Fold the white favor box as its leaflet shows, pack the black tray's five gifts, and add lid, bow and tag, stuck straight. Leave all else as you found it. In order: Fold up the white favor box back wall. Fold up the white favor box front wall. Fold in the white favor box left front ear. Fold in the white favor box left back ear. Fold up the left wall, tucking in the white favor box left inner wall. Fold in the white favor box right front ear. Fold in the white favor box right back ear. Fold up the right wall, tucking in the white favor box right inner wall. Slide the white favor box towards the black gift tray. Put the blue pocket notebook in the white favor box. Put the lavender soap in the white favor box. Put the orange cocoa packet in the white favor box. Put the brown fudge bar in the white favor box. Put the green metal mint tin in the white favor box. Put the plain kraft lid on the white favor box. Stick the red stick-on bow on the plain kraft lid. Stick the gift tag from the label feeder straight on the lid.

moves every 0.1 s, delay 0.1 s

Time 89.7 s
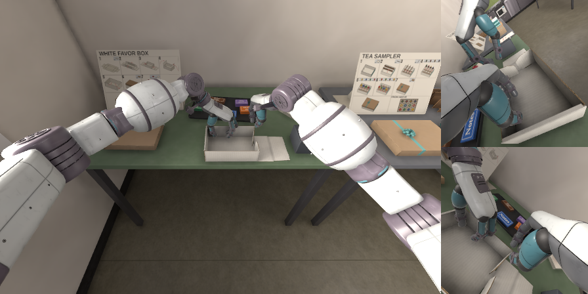C547 R539621400496599512473488596012t520544651i529577654m505576652e619608290 L502638400500600500400500494036t521469653i530413655m506412654e404581317 E500547

R534488474511490504500t501495502m500502502 L499473487500482500500t500504501i500499501m500500501e472485492
R534492474511490505500 L499481480500474500500t499511504i500495503m500499502e467492486
R533496473509491506500m500501500 L498489474499469499500t499513504i500494502e471512479
R531498473509491506500 L499490473500467499500t501490498i500508498m500504499e481531476
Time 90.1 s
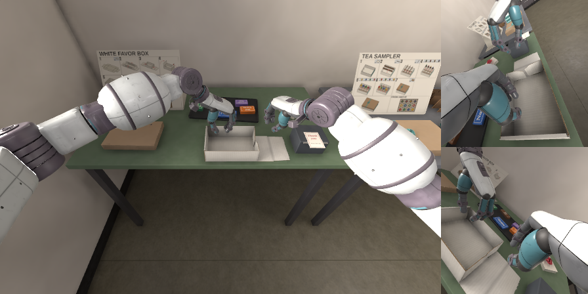C547 R553616389487596526461471587020t521538653i529578654m505578655e638605270 L501627393499600500407499464027t522464653i530418655m506416654e393576314 E500547

R531500473509491506500 L501493474500466500500t500500501i500501500m500502500e490532479
R532503472509490506500 L503495475500465500500t500499500i500500501
R530503473508490506500 L508496477501467500500t499506501i500497501m500501501
R527505475507491506500e531456463 L511501479501471500500i500499500
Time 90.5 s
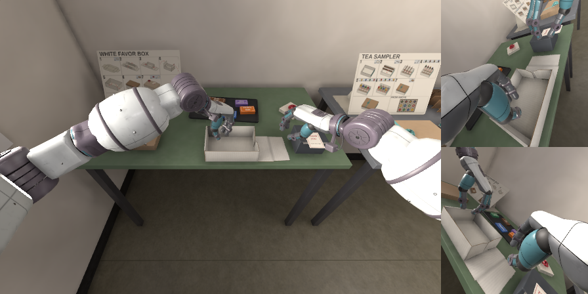C547 R566616377475590537452456576021t521538653i530578654m506579654e655595248 L502623382501600500437500422022t522461653i530420655m506418654e387587305 E500547

R525504478507492505500e527453470 L513503482501473500500
R523504481506494505500e520461475 L513505484501475500500
R520504484505495504500e511479478 L513505487502479501500
R518504486504495503500e504498477 L513505489501481501500
